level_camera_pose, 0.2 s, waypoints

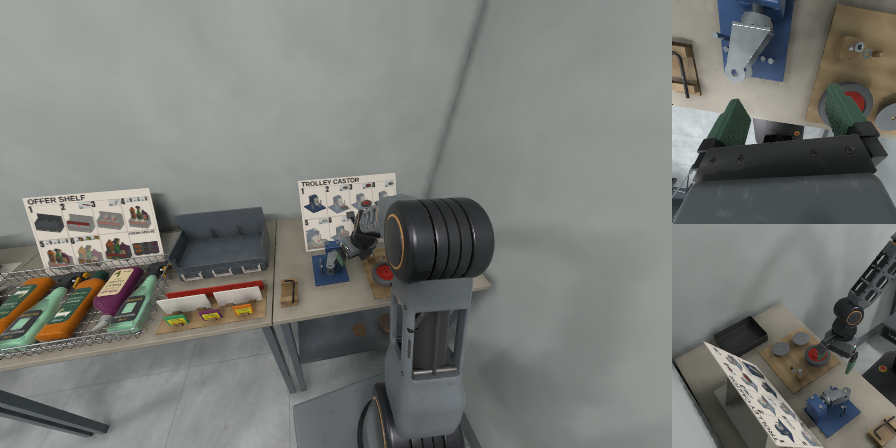R 62 559 524, -15 95 29, 88 -1 48, 94. Base. Camera 1527, 0 63 78, 100 0 0
R515640381485595529588499548094 B500500500

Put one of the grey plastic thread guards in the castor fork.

R513646376485596525586500551094
